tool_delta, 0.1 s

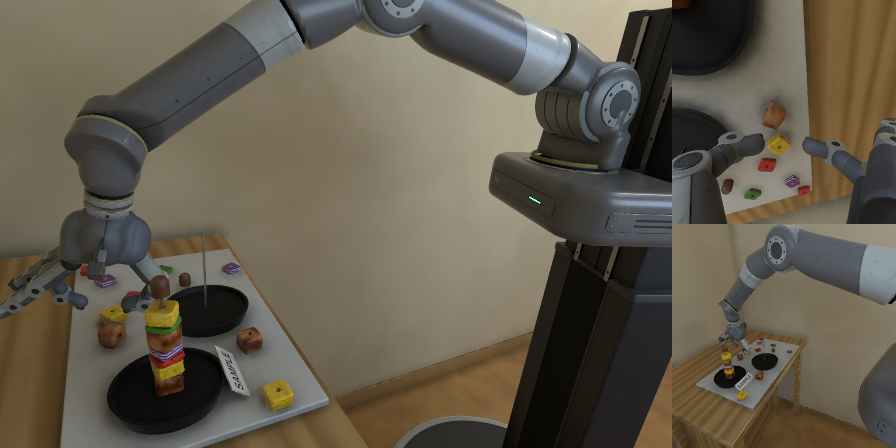R -335 372 569, -21 97 12, -95 -18 -27, 45, tips 0 -35 158, 30 122 159, 0 33 160, -30 122 159. Base. Camera 443, 2 35 94, 100 -7 0

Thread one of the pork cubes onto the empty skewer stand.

R502500498502500517501t500500500i500503497m500500500r500503497 B500500500
